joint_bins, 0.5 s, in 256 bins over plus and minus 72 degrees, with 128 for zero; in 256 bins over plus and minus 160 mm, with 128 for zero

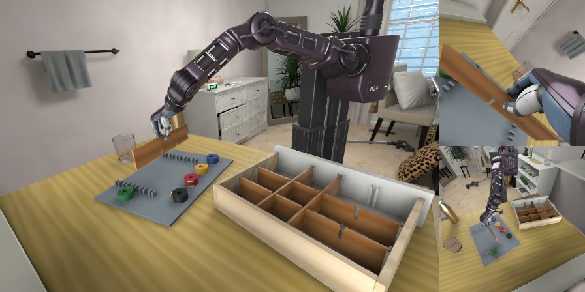R joints 22 117 -104 59 117 -40 85, -58 -766 150, -5 -4 -100, -76 -65 6, 1, tips 13 31 104, 21 45 106, 5 45 106, -8 34 49, -18 34 44. Torso joints 704. Base. Camera 631 -861 391, -85 36 -39, 41 91 -7

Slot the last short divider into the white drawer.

96 151 144 180 88 175 153 0 128 128 128 128 128 128 128 128 128 128 129 127 128 128 128 129 128 128 128
